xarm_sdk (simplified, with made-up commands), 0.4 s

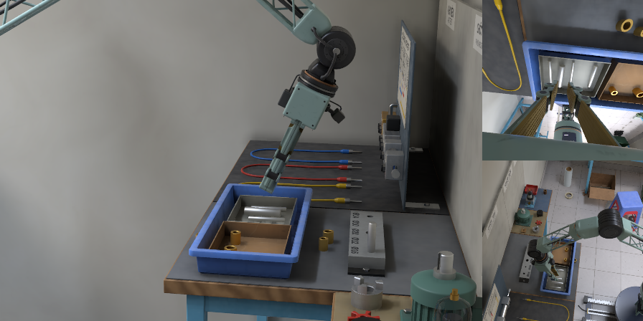R 831 96 100, -40 3 -92, -6 -100 0, 27. Camera 974 -1686 609, -11 96 -25, 99 12 1
arm.set_servo_cartesian([831.1, 96.4, 100.0, -179.8, 23.7, -3.5])
arm.set_gripper_position(129)

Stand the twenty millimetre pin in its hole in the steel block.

arm.set_servo_cartesian([825.2, 105.0, 76.6, -179.6, 29.7, -3.5])
